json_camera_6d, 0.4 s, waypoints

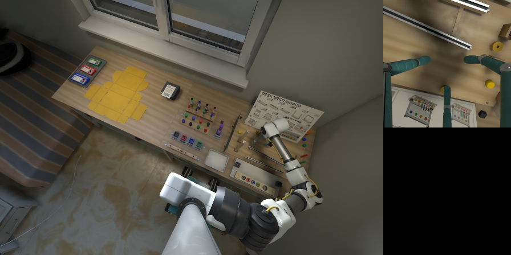R 492 97 1222, 0 37 93, -78 -58 23, 74, tips 0 -44 200, 38 22 200, -37 22 200. Base. Camera 1254, -1 -36 -93
{"arm": {"position": [0.492, 0.097, 1.222], "rotation": [-0.622, 0.727, -0.291, -0.783, -0.579, 0.227], "gripper": 0.074, "thumb": [0.000, -0.044, 0.200], "index": [0.038, 0.022, 0.200], "middle": [-0.037, 0.022, 0.200]}, "base": [0.000, 0.000, 0.000]}

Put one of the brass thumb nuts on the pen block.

{"arm": {"position": [0.511, 0.023, 1.273], "rotation": [-0.187, 0.915, -0.357, -0.982, -0.172, 0.072], "gripper": 0.075, "thumb": [0.000, -0.043, 0.200], "index": [0.038, 0.022, 0.200], "middle": [-0.038, 0.023, 0.199]}, "base": [0.000, 0.000, 0.000]}
